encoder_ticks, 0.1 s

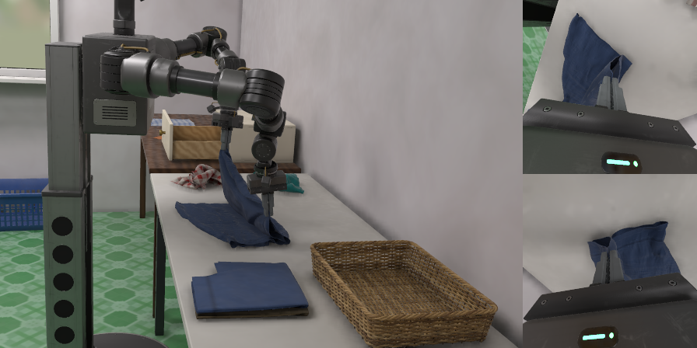R joints 89 25 -116 106 -57 -15 72, 497 -153 114, 13 11 -98, -98 -10 -14, 3. L joints 107 49 -120 132 -62 3 114, 384 276 219, -7 -14 -99, 82 56 -14, 2. Torso joints 794. Base. Camera 246 -1867 666, 12 96 -24, 99 -11 6
3057,2329,730,3257,1401,1882,2870,3,3266,2600,680,3545,1339,2077,3346,2,794,0,0,2048

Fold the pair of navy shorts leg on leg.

3052,2328,726,3253,1406,1878,2865,4,3257,2599,676,3541,1344,2067,3341,2,800,0,0,2048
